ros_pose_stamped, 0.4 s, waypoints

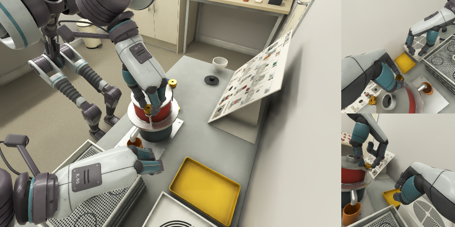R 857 -357 180, 15 46 -87, 69 58 43, 15, tips 21 40 153, 30 76 154, 6 75 154. L 786 -225 223, 1 0 -100, -98 18 -1, 10, tips 22 -36 153, 23 -77 155, 9 -56 78. Base. Camera 978 -442 540, -31 55 -77, 86 50 1
right_pose: {position: {x: 0.8566, y: -0.3572, z: 0.1800}, orientation: {x: -0.382, y: -0.890, z: -0.249, w: 0.023}}
right_gripper: {position: 0.0147}
right_thumb: {thumb_x: 0.0214, thumb_y: 0.0403, thumb_z: 0.1534}
right_index: {index_x: 0.0297, index_y: 0.0756, index_z: 0.1542}
right_middle: {middle_x: 0.0060, middle_y: 0.0753, middle_z: 0.1541}
left_pose: {position: {x: 0.7863, y: -0.2252, z: 0.2230}, orientation: {x: -0.641, y: 0.768, z: -0.003, w: 0.002}}
left_gripper: {position: 0.0103}
left_thumb: {thumb_x: 0.0222, thumb_y: -0.0362, thumb_z: 0.1534}
left_index: {index_x: 0.0234, index_y: -0.0774, index_z: 0.1547}
left_middle: {middle_x: 0.0089, middle_y: -0.0563, middle_z: 0.0784}
base: {forward: 0.0000, left: 0.0000, turn_left: 0.000}

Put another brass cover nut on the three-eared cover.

right_pose: {position: {x: 0.8567, y: -0.3571, z: 0.1800}, orientation: {x: -0.382, y: -0.890, z: -0.249, w: 0.023}}
right_gripper: {position: 0.0148}
right_thumb: {thumb_x: 0.0216, thumb_y: 0.0403, thumb_z: 0.1534}
right_index: {index_x: 0.0297, index_y: 0.0755, index_z: 0.1539}
right_middle: {middle_x: 0.0060, middle_y: 0.0756, middle_z: 0.1544}
left_pose: {position: {x: 0.7863, y: -0.2252, z: 0.2230}, orientation: {x: -0.637, y: 0.771, z: -0.002, w: 0.001}}
left_gripper: {position: 0.0116}
left_thumb: {thumb_x: 0.0222, thumb_y: -0.0352, thumb_z: 0.1533}
left_index: {index_x: 0.0235, index_y: -0.0784, index_z: 0.1547}
left_middle: {middle_x: 0.0089, middle_y: -0.0558, middle_z: 0.0788}
base: {forward: 0.0000, left: -0.0001, turn_left: 0.000}
